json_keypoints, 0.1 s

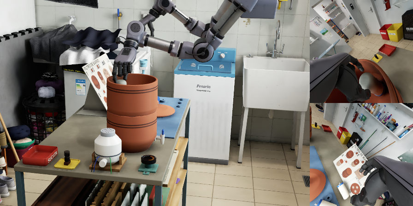R 531 -350 385, 0 -1 -100, 94 34 -1, 67, tips 15 6 124, 24 87 126, 5 87 125, -11 40 66, -27 38 59. L 578 298 306, 0 -1 -100, -34 -94 1, 34, tips 15 -13 124, 23 -80 126, 5 -44 74, -11 -40 66, -27 -38 59. Base. Camera 344 2094 754, 5 -96 -29, -100 -5 2
{"right": {"points": [531.1, -349.0, 504.8, 489.9, -364.3, 385.1, 571.3, -335.0, 384.5], "thumb": [15.2, 5.8, 124.3], "index": [24.2, 87.3, 125.5], "middle": [5.0, 87.3, 125.4], "ring": [-11.3, 40.3, 65.8], "little": [-27.0, 37.5, 59.0]}, "left": {"points": [577.5, 299.7, 425.7, 568.9, 272.8, 306.0, 587.2, 323.7, 305.5], "thumb": [14.9, -12.6, 124.2], "index": [23.4, -79.8, 125.8], "middle": [5.0, -43.5, 74.1], "ring": [-11.3, -39.7, 65.9], "little": [-27.1, -38.0, 59.2]}, "base": [0.0, 0.0, 0.000]}

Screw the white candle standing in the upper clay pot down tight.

{"right": {"points": [531.5, -349.2, 505.3, 490.3, -364.4, 385.5, 571.5, -335.0, 385.0], "thumb": [15.4, 5.8, 124.3], "index": [24.1, 87.6, 125.5], "ring": [-11.6, 40.8, 65.4], "little": [-27.3, 37.5, 59.1]}, "left": {"points": [577.6, 296.2, 419.7, 578.3, 269.6, 299.7, 575.8, 323.1, 299.8], "thumb": [14.9, -12.2, 124.2], "index": [23.3, -79.6, 125.8], "middle": [5.0, -43.6, 74.2], "ring": [-11.4, -39.7, 66.0], "little": [-27.4, -37.9, 59.3]}}
